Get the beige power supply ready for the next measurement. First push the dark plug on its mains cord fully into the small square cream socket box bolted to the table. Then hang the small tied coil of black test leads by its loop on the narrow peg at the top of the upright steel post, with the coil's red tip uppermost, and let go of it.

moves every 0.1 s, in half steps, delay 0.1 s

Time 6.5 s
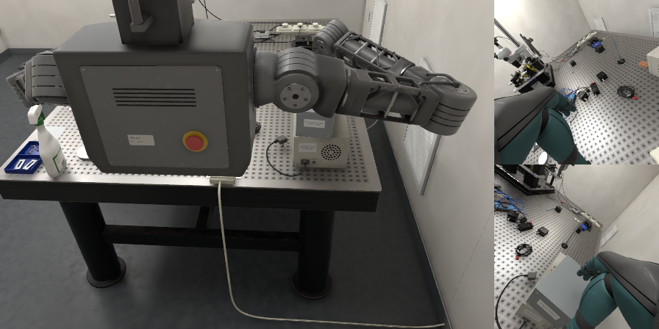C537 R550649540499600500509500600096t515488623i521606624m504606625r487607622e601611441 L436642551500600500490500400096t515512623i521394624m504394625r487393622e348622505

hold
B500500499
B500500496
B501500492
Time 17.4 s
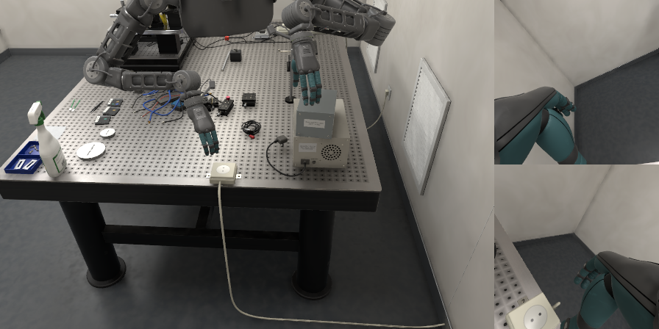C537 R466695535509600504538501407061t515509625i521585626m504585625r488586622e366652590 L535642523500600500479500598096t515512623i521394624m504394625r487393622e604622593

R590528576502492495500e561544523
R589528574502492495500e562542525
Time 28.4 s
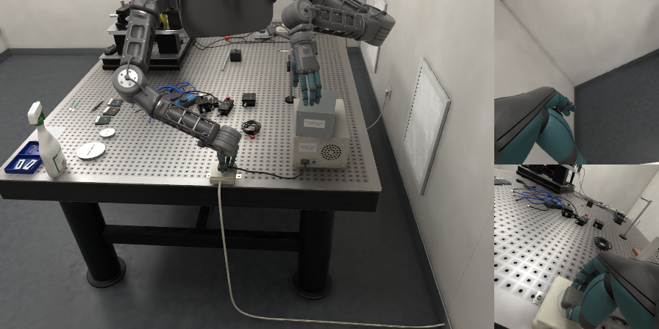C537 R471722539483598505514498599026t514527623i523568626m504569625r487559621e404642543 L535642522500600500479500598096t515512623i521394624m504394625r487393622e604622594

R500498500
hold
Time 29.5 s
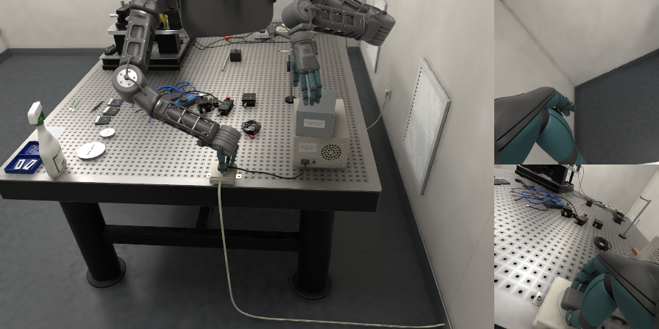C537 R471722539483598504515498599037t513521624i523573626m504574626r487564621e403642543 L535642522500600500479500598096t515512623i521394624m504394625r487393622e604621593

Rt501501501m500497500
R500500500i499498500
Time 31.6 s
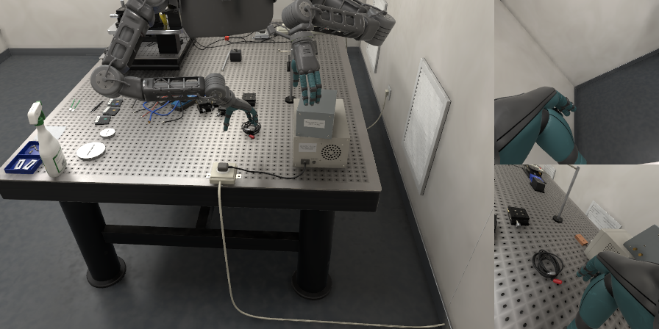C537 R486707587494600504587503548096t515490623i521604625m504605625r487605622e380647560 L535642523500600500479500598096t515512623i521394624m504394625r487393622e604621593

R531504605493554495500
R533508604493552495500
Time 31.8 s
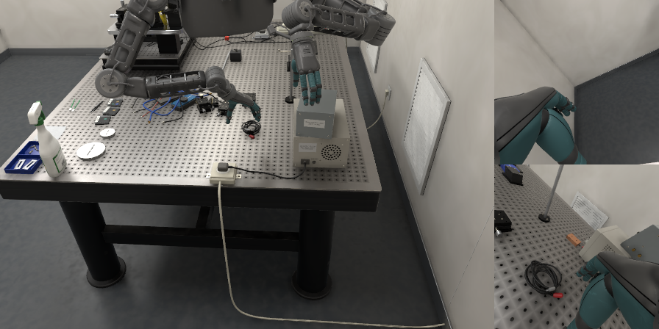C537 R489707598496600504595503530096t515490623i521604625m504605625r487605622e379653568 L535642522500600500479500598096t515512623i521394624m504394625r487393622e604621593

R530524595494546496500
R526538581494538496500
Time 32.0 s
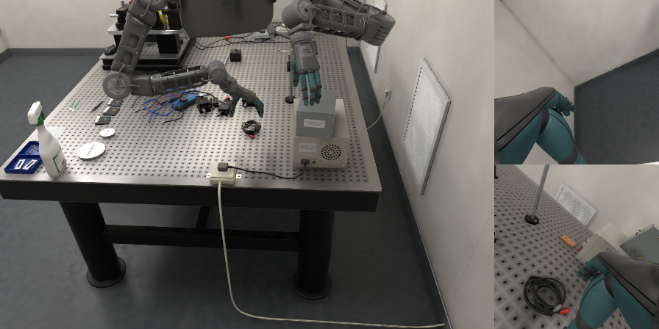C537 R492707608499600502599501512096t515490623i521604625m504605625r487605622e380659580 L535642523500600500479500598096t515512623i521394624m504394625r487393622e604621593

R515546551495524498500
R507542523497512499500
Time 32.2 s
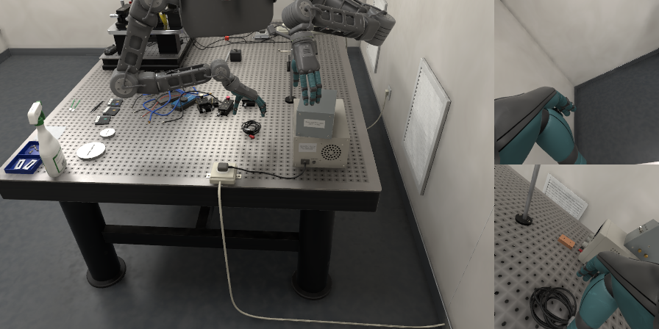C537 R495712616500600501600500500096t515490623i521604625m504605625r487605622e381663592 L535642523500600500479500598096t515512623i521394624m504394625r487393622e604621593

R501528502
hold
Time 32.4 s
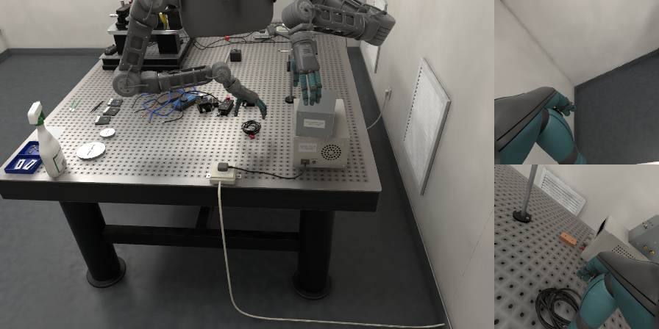C537 R495716618500600501600500497096t515490623i521604625m504605625r487605622e382664597 L535642523500600500479500598096t515512623i521394624m504394625r487393622e604621593

hold
R500500500
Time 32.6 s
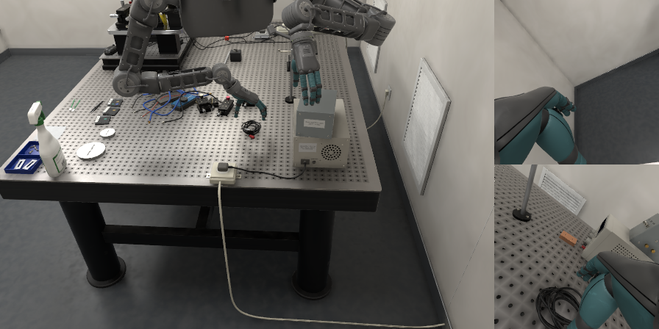C537 R495716618500600500600500497096t515490623i521604625m504605625r487605622e382664597 L535642522500600500479500598096t515512623i521394624m504394625r487393622e604621593

R500502500t500504501i500496501m500496500r500496500
R500512500
R500522500t500506502i500498501m500499500
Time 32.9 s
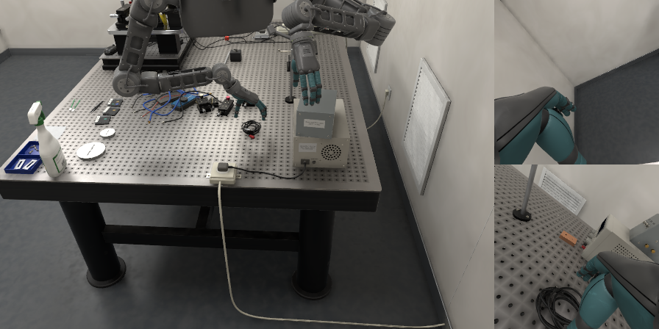C537 R495717618500600500600500497096t515490623i521603625m504604625r487604622e382664597 L535642523500600500479500598096t515512623i521394624m504394625r487393622e604621593

R501538497499500498500t500512502i500495501m500499500
R501550497t500501500i500499500m500499500
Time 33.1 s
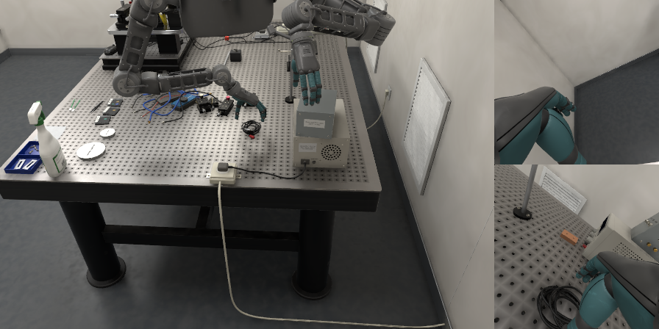C537 R495719618500600500600500497092t515494624i521601626m504601625r487601622e382664597 L535642523500600500479500598096t515512623i521394624m504394625r487393622e604621593

R499550498t500497499m500498500
R500540500
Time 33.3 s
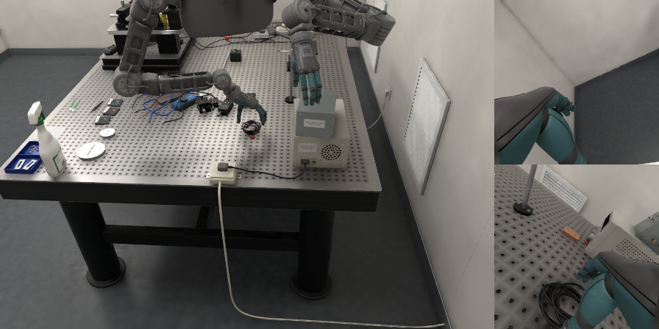C537 R495724617500600500600500497084t515500626i521597626m504601625r487601622e382664598 L535642523500600500479500598096t515512623i521394624m504394625r487393622e604621593

R500526500
R500516500
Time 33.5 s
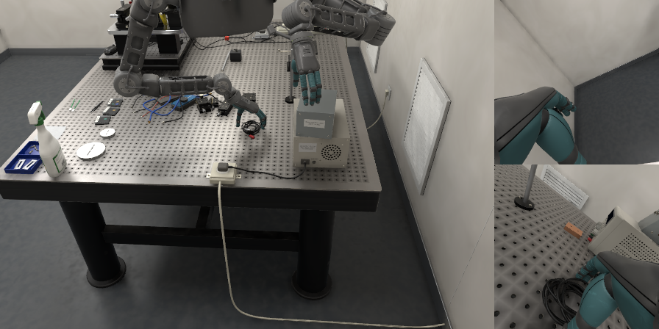C537 R495728617500600500600500497089t515495625i521599626m504600625r487601622e383664598 L535642523500600500479500598096t515512623i521394624m504394625r487393622e604621593

hold
hold
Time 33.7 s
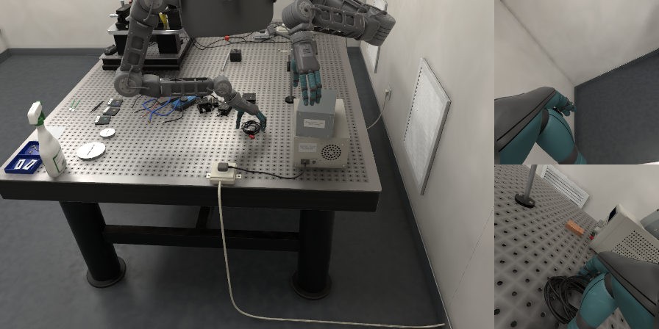C537 R495730617500600500600500497090t515494624i521599626m504600625r487601622e383665598 L535642523500600500479500598096t515512623i521394624m504394625r487393622e604621593

hold
Rt500512500i500489500m500489500r500488500
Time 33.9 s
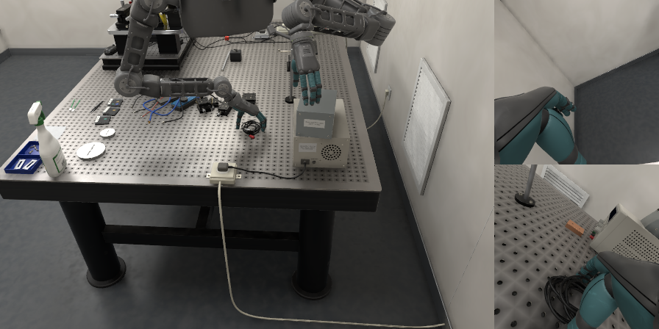C537 R495730617501600500600499497090t515494624i521599626m504600626r487601622e383665598 L535642523500600500479500598096t515512623i521394624m504394625r487393622e604621593

hold
Rt500511500i500491500m500489500r500489500
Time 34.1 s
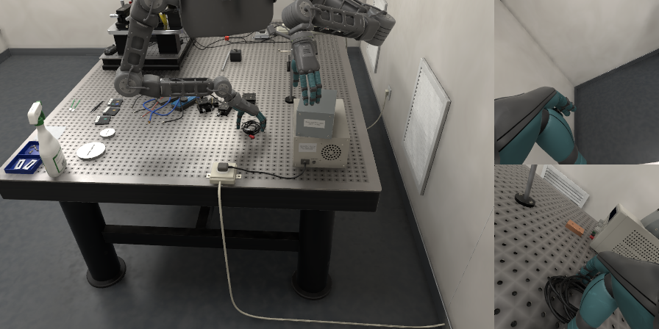C537 R495730617501600500600499497079t515500625i521593626m504594626r487595622e383665598 L535642523500600500479500598096t515512623i521394624m504394625r487393622e604621593

Rt500502500i500503500m500501500r500496500
Rt500509500i500497500m500499499
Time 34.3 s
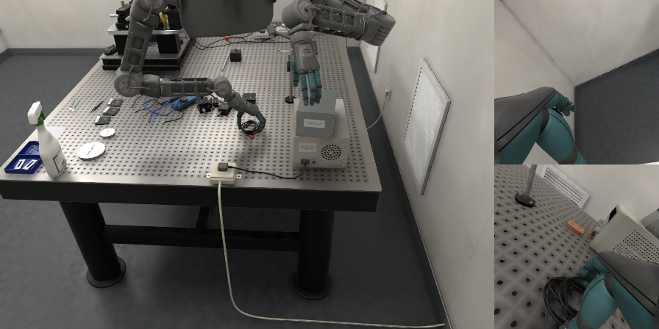C537 R495730617500600500600500497070t515504625i521590626m504589626r487589622e383665598 L535642523500600500479500598096t515512623i521394624m504394625r487393622e604621593

Rt501522499i499489500m500496499
Rt502530497i499483500m500491499
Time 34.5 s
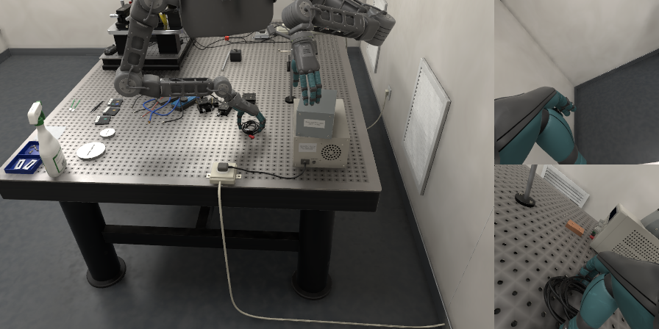C537 R495730617500600500600500497069t515506625i521591626m504590625r487588622e383665598 L535642523500600500479500598096t515512623i521394624m504394625r487393622e604621593

hold
Rt502530495i500480499m500487499r500496500
R500498500
